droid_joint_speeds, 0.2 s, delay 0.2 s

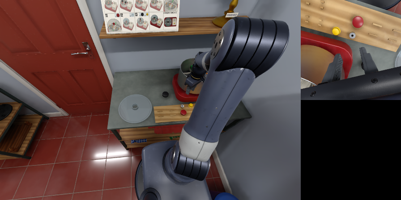R joints 21 30 94 -1 57 -53, 446 -153 210, -1 -1 -100, -52 85 0, 38. Torso joints 539. Base. Camera 12 145 773, 57 -6 -82, -11 -99 0

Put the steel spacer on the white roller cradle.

[-0.01, 0.18, 0.06, -0.01, -0.23, -0.14, 0.66, 0.000, 0.000, 0.000, 0.00]
